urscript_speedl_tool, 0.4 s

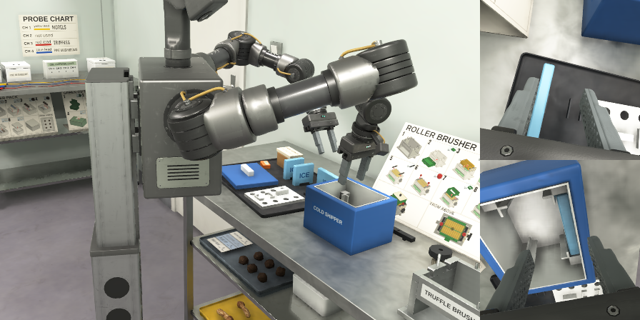R 309 470 1249, -11 98 18, -84 0 -54, 56. L 305 499 1589, 26 81 -52, -89 0 -45, 44. Base. Camera 666, 1 32 95, 100 -3 0

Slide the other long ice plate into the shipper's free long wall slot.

speedl(in_tool([0.133, -0.194, -0.055, 0.00, 0.00, 0.00]), a=5) # right
rq_move(124) # right
speedl(in_tool([-0.134, -0.037, 0.035, -0.03, -0.01, 0.03]), a=5) # left
rq_move(146) # left
set_base([0.000, 0.000, 0.000])
